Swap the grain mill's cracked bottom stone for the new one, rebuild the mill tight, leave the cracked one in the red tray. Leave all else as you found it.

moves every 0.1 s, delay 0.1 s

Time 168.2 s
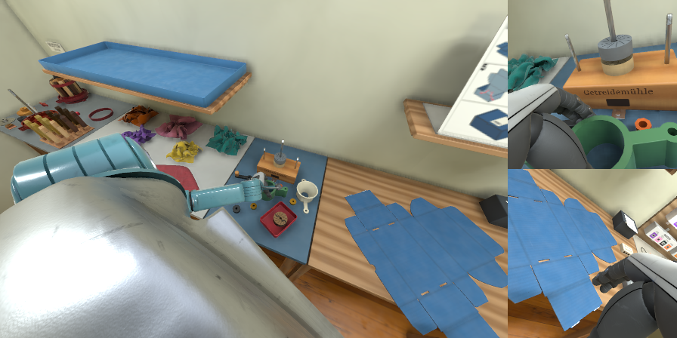C549 R633634220500600500574500568096t515488623i521606624m504606625e571591146 L516660360541591509521500402071t515496625i524411626m507409625e435602306 E547550

L500481501
L500470500500501500500e491491510
L500458501500502500500e489487515
L501450503500504500500e489485519
L503446506500506500500e492484522
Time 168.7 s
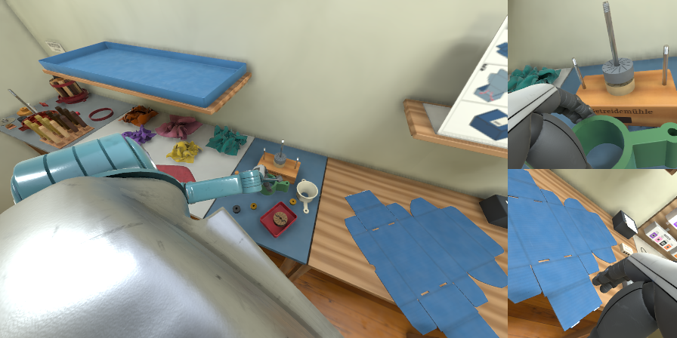C549 R633634220500600500574500568096t515488623i521606624m504606625e571591146 L517643360541591507517500402071t515496624i524411626m507409625e430597312 E547550

L504446509500506500500e496483524
L506446512500505500500e501483525
L508448516500505500500e505483526
L510450521500505500500e510483527
L512453525500506500500e514483527
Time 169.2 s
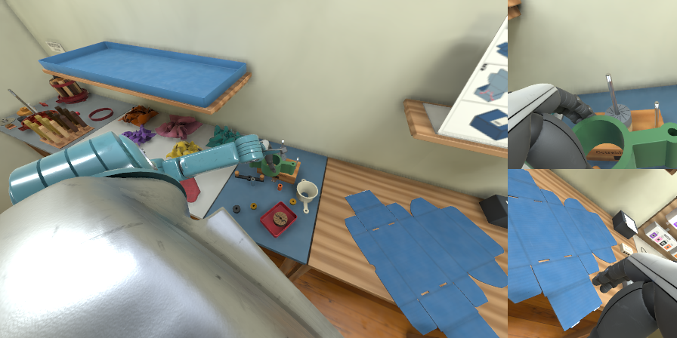C549 R633634220500600500574500568096t515488623i521606624m504606625e571591146 L520616368542591503508500400071t515496624i524411626m507409625e431588325 E547550

L514456530500506500500e518484526
L516461535500505500500e522484525
L518468539500505499500
L520476542500505499500
L519491538501504500500
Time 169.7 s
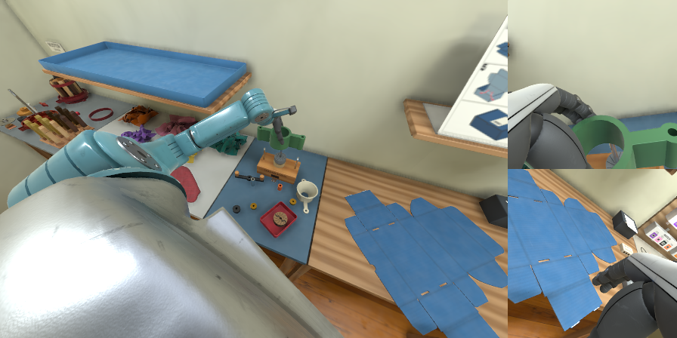C549 R633634220500600500574500568096t515488623i521606624m504606625e571591146 L529598386542591498497499400071t515496624i524411626m507409625e444580337 E547550

L514509529501503500500
L508526517
L503536507500501499500
L500541501
L499542499501500500500
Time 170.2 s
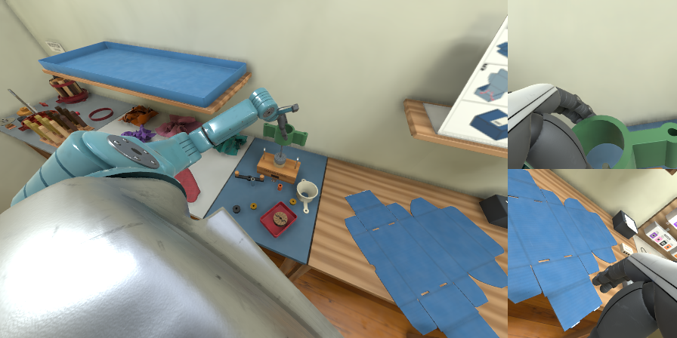C549 R633634220500600500574500568096t515488623i521606624m504606625e571591146 L533611395542591497494499400071t515496624i524411626m507409625e449583336 E547550

L500537499
L500529499t504462495m499520497
L499517500
L499508499
hold
